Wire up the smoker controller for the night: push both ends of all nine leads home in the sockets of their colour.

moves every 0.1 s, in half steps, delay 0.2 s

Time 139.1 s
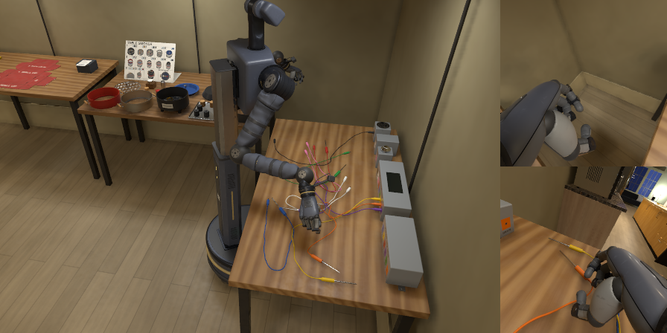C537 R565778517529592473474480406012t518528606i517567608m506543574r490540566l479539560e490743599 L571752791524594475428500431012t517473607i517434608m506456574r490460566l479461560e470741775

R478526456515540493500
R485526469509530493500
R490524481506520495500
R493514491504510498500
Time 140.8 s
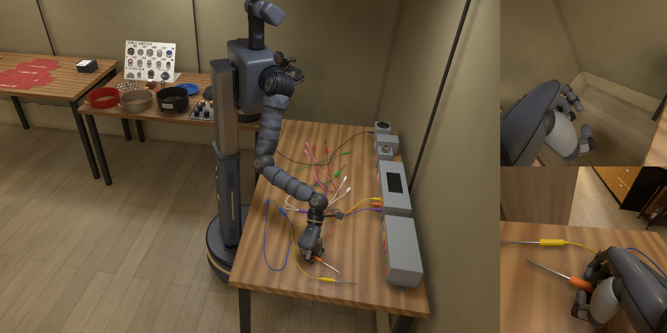C537 R562796497526594477433500425012t518528606i517567608m506543574r490540566l479539560e513748589 L571752791524594475428500431012t517473607i517434608m506456574r490460566l479461560e470741775

Rm500500501
hold
Rt500504500i500496500
Rt500505500i501495500
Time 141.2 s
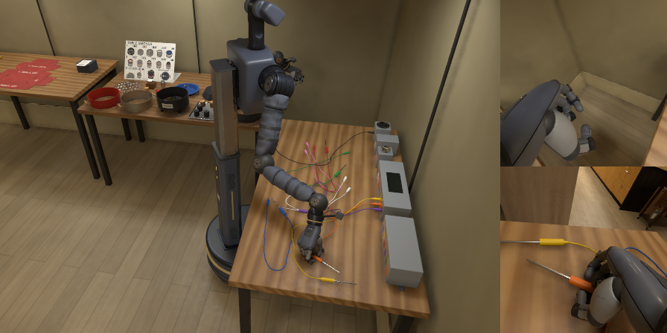C537 R562796498525594477433499425012t518528606i517567608m506543573r490540566l479539560e513748589 L571752791524594475428500431012t517473607i517434608m506456574r490460566l479461560e470741775

Ri501495500
Ri501495500
Rt500501500i500495500
Rt500502500i500495500
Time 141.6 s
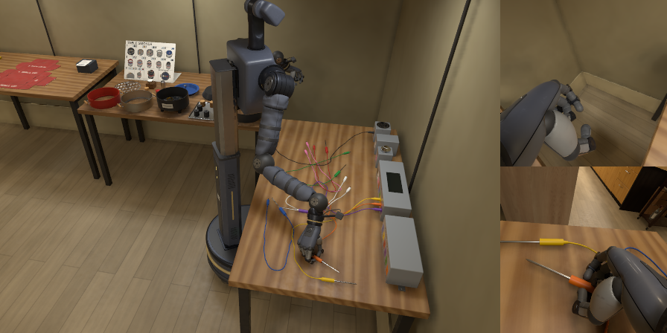C537 R562796498525594477434499425006t518532606i518562608m506543573r490540566l479539560e513748589 L571752791524594475428500431012t517473607i517434608m506456574r490460566l479461560e470741775

Rt500499499i500499499
Rt501502498i501497498m500500499r500500499l500500499
Rt501506497i501494496m500500497r500500497l501500497
Rt500507497i501493497m500500497
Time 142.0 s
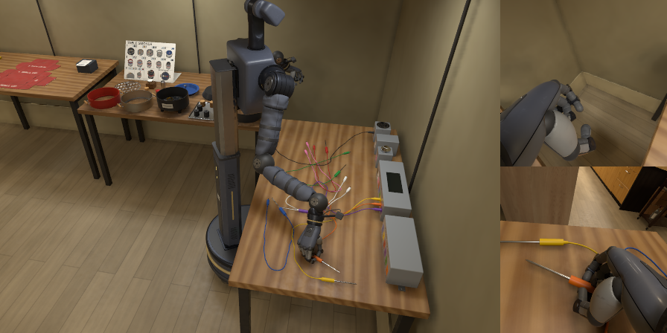C537 R562796498525594477434499425003t517533606i518558608m506543574r490540566l479539560e513748589 L571752791524594475428500430012t517473607i517434608m506456574r490460566l479461560e470741775

Rm500500497r500500497l501501497
Rt500503499i501496499m500500497r500500497l501501497
Ri501497499m500500497
Rm500500497r500500497l500500498
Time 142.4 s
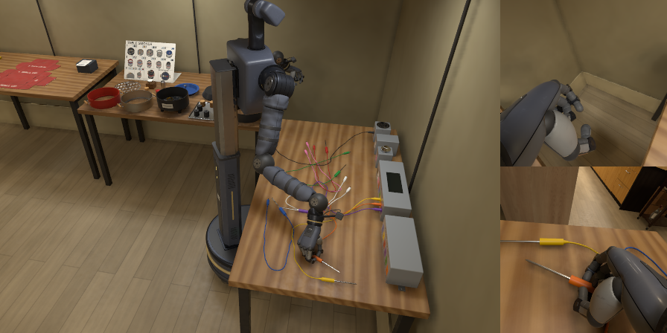C537 R562796498525594477433500425001t518534605i519557607m507543570r490540563l479539556e513748589 L571752791524594475428500430012t517473607i517434608m506456574r490460566l479461560e470741775

Rt500502499m500500497l500500498
R500500498t500503499i500495498m500501498r500501498l500501498
R500494498t500505498i501494497m500501498r500501498
R500484498500498500500m500501498l500501499
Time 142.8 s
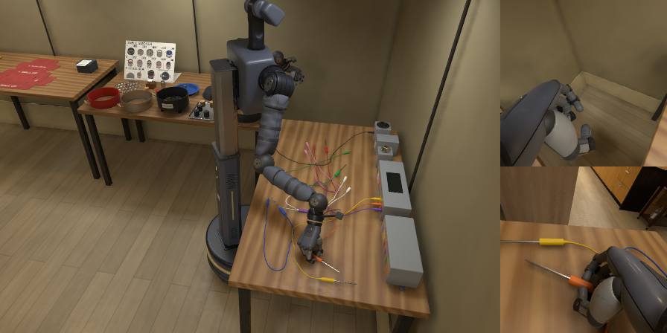C537 R562796498525594477433500425002t518534606i519558608m507543566r490540559l479540553e513748589 L571752791524594475428500431012t517473607i517434608m506456574r490460566l479461560e470741775

R504466498496492504500t500506497i501493497r500501498l500501499e483492490
R508448495491486507500m500501499e477488486
R523432486485474511500r499501499e480482478
R542430474479464514500e485476467
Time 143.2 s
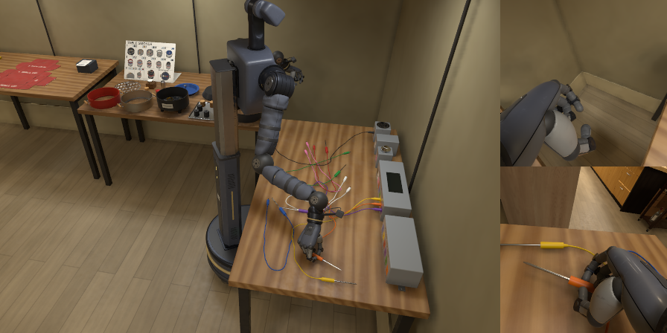C537 R562792497525594476435498424002t518534606i519557608m507545564r490541557l479541552e512747588 L571752791524594475428500431012t517473607i517434608m506456574r490460566l479461560e470741775

R562456458475460514500e502476460
R574488449473460513500e518480460
R566514456475464510500t501507497i502492496r500501499e523488472
R551530469478472506500t501509496i502491495e523494484
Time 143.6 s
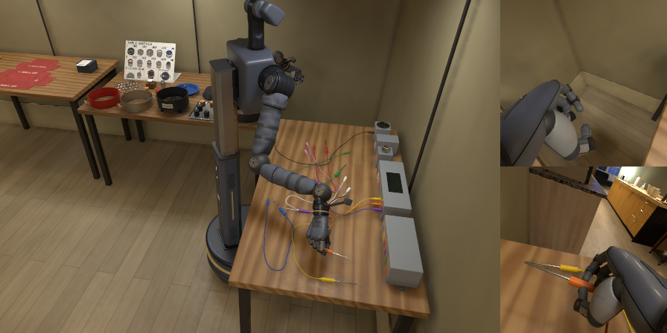C537 R571779491522592468457480412002t517534606i518557608m507545563r490542556l478542551e509742582 L571752791524594475428500431012t517473607i517434608m506456574r490460566l479461560e470741775

R537532483486482501500t501510495i502490494
R525526492492488501500t501512494i502489493
Rt501511495i501490494m500500499l500500499
R504504500t501506497i499493496
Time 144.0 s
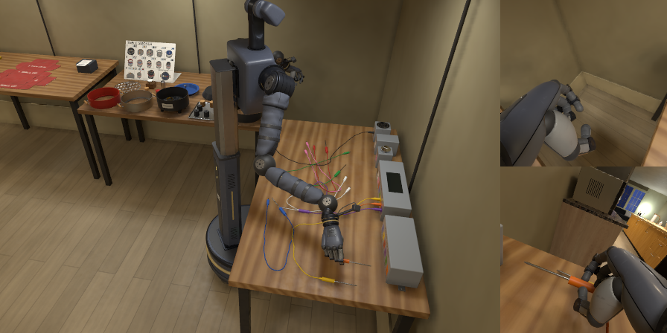C537 R583784483525588459478464409002t518534606i519557608m507545563r490543556l478542551e514741577 L571752791524594475428500431012t517473607i517434608m506456574r490460566l479461560e470741775

hold
hold
hold
hold
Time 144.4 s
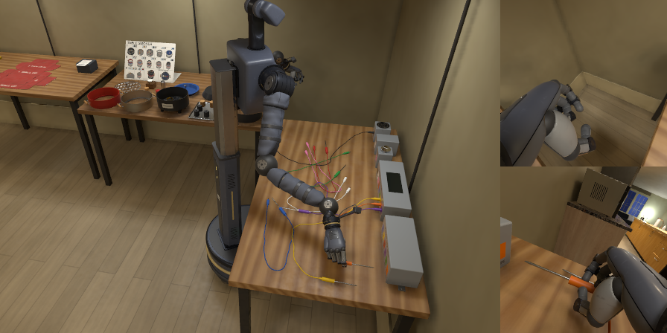C537 R585786483525587459480463409002t518534606i519557608m507545562r490543556l478542550e516741577 L571752791524594475428500430012t517473607i517434608m506456574r490460566l479461560e470741775

R512504499
R526508496500500498500
R537508493
R541506492
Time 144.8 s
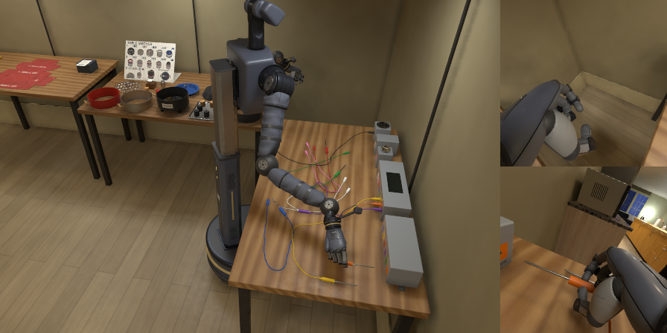C537 R586786483526587459480463409002t518534606i519557608m507545562r490543556l478542550e517741577 L571752791524594475428500431012t517473607i517434608m506456574r490460566l479461560e470741775

R532504495
R518502496
R510498497
R508498499500500498500
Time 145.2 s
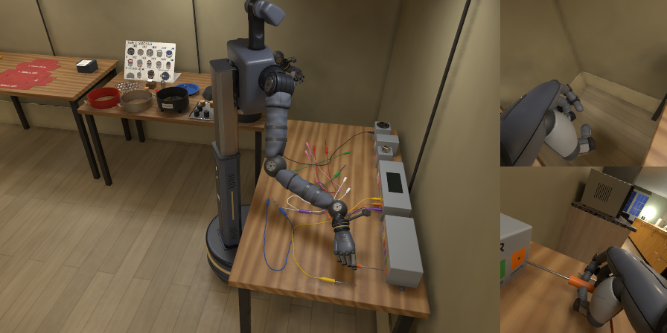C537 R594788481526587459480463409002t518534606i519557608m507545562r490543556l478542550e525741576 L571752791524594475428500430012t517473607i517434608m506456574r490460566l479461560e470741775

R508500499
R508500499
R506500497
R508500497t500507497
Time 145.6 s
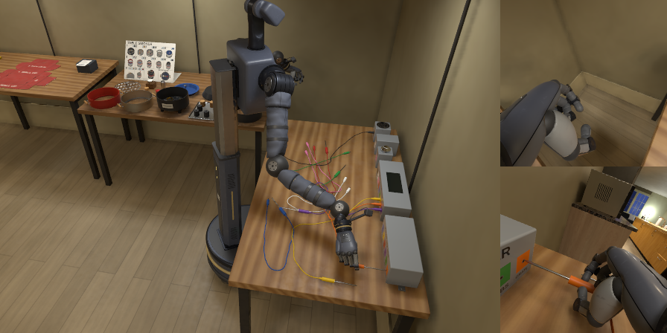C537 R596787481527587458480463409002t518534606i519557608m507545562r490543556l478542550e527741575 L571752791524594475428500430012t517473607i517434608m506456574r490460566l479461560e470741775

R510498499t501509496i501491495
R512498499t501510495i501490494
Rt502512494i502489493
Rt503513494i503487493
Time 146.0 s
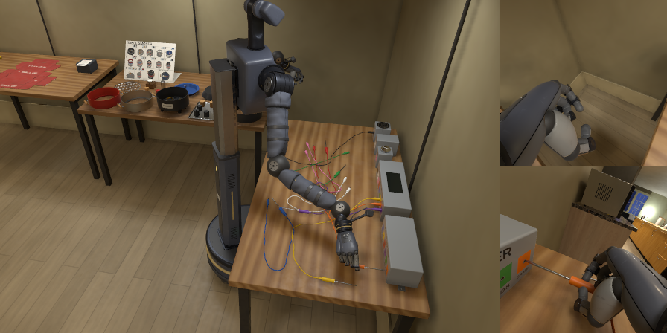C537 R596788481527587458479463409002t517534606i518557608m507545562r490543556l478542550e528741575 L571752791524594475428500431012t517473607i517434608m506456574r490460566l479461560e470741775

Rt503514493i503486492
hold
hold
R504498500
R498498500
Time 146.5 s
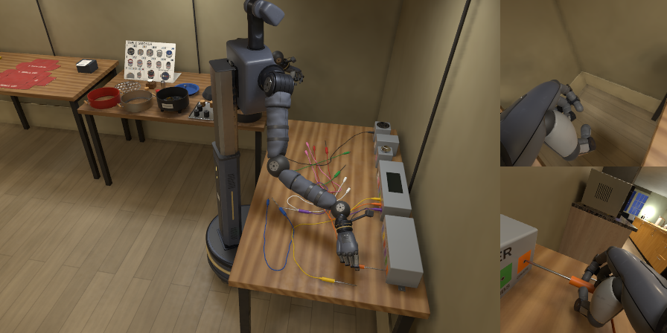C537 R596788480527587458479463409002t517534606i518557608m507545562r490543556l478542550e528741575 L571752791524594475428500431012t517473607i517434608m506456574r490460566l479461560e470741775

R484498503
R470500505
R468500505t501510495i502490494
R476498502t500506497i501494496
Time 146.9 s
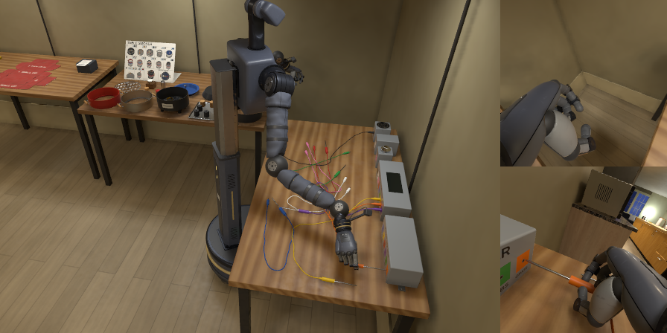C537 R594787481527587458480463409002t518534606i519557608m507545562r490543556l478542550e526741576 L571752791524594475428500430012t517473607i517434608m506456574r490460566l479461560e469741775

R486500501
L502500500
hold
R502500502 L500500500
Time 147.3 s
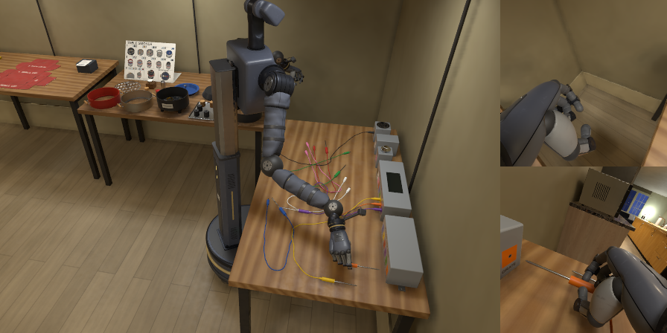C537 R590787482527587458480463409002t518534606i518557608m507545562r490543556l478542550e522742577 L571752791524594475428500430012t517473607i517434608m506456574r490460566l479461560e469741775

R504498502
R514498499498496500500e505494491
R524498496498494500500e511494489
R524500496e515496493
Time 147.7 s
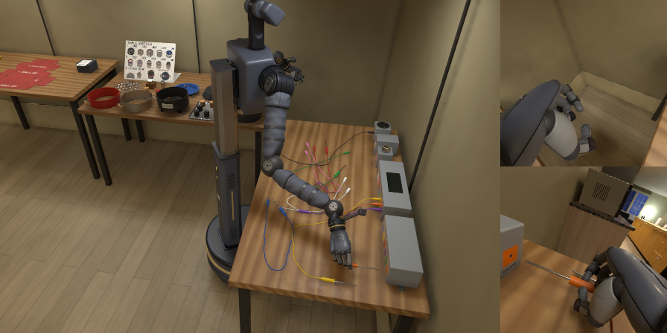C537 R590787482527587458480463409002t518534606i518557608m507545562r490543556l478542550e522742577 L571752791524594475428500430012t517473607i517434608m506456574r490460566l479461560e470741775

R520500498
R512500499
R508500499
R506498497
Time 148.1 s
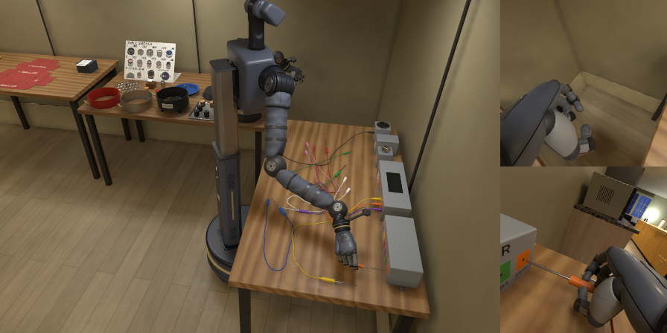C537 R595787481528587458482462409002t518534606i518557608m507545562r490543556l478542550e525741575 L571752791524594475428500431012t517473607i517434608m506456574r490460566l479461560e470741775

R506500497
R508500499
R508500499
R506500497
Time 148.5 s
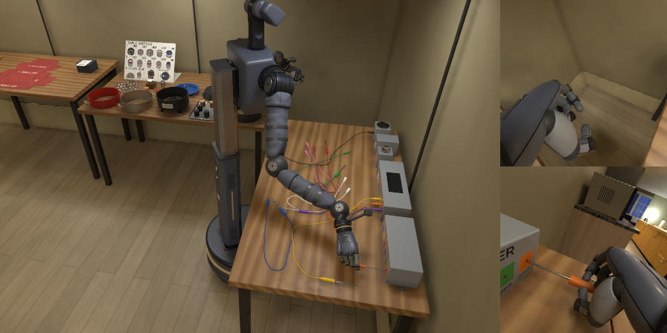C537 R597787481528587458482462409002t518534606i518557608m507545562r490543556l478542550e527741575 L571752791524594475428500431012t517473607i517434608m506456574r490460566l479461560e470741775

R506498497
hold
hold
hold
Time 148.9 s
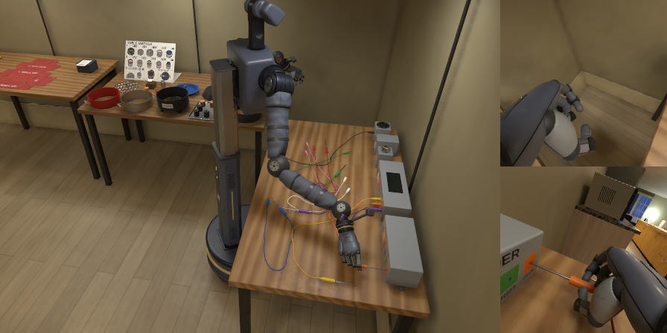C537 R598787480528587458482462409002t518534606i518557608m507545562r490543556l478542550e528741574 L571752791524594475428500430012t517473607i517434608m506456574r490460566l479461560e470741775

hold
R500502502t501509496i502490495m500500501l500500501
R502502502t502511495i503488493
R506500501t502512495
R510498499t501512494
R516500497l501500500
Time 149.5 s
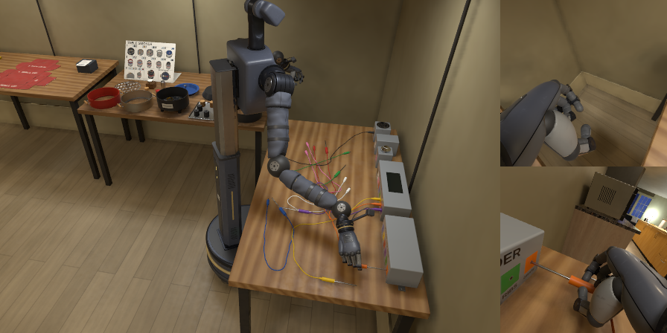C537 R598787481528587458482462409002t518534606i518557608m507545563r490543556l478542551e528741575 L571752791524594475428500431012t517473607i517434608m506456574r490460566l479461560e470741775

R522500496
R532498495
R537500493t502513494i503487492
R541500492
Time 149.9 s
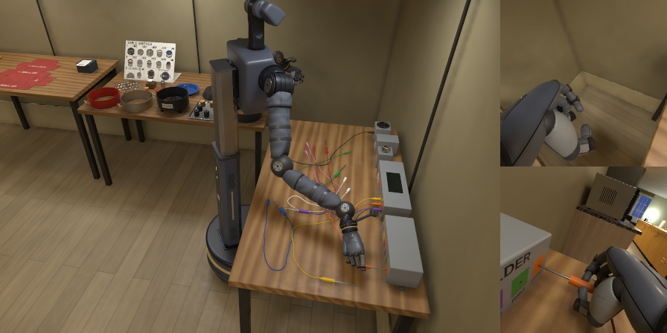C537 R602787480528587458482462409002t518534606i518557608m507545563r490543556l478542551e532740574 L571752791524594475428500431012t517473607i517434608m506456574r490460566l479461560e470741775

R547498492t502516492i503484490
R551498491t503518490i504482488
R557496491t505520489i505480487
R552498493t505523486i505478484 L504500498
